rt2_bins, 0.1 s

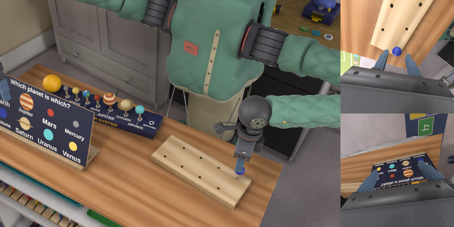R 815 -351 304, 0 0 -100, 0 -100 0, 110. L 540 311 109, 0 0 -100, -99 -13 0, 47. Camera 1276 412 985, -65 -30 -70, -47 88 5

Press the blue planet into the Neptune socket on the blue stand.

0 128 128 128 128 128 128 0 128 128 117 128 128 128 147
